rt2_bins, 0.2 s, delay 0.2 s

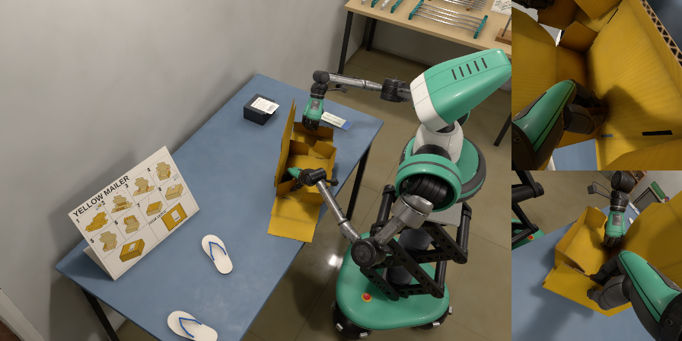R 493 -177 143, 0 -4 -100, -8 100 -4, 0, tips 16 31 124, 20 44 122, 4 45 124, -12 46 122, -27 50 109. L 506 78 27, 35 17 -92, -45 89 -1, 0, tips 17 -40 124, 25 -54 125, 4 -49 123, -12 -47 120, -27 -49 109. Base. Camera 208 1252 1462, 24 -62 -74, -93 -37 0

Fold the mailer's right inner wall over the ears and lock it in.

0 129 123 126 131 128 126 255 128 128 128 128 127 128 128 127 128 129 127 128 129 127 128 129 128 133 128 126 130 255 128 128 128 128 128 128 128 128 128 128 128 128 128 128 128 128 128 128
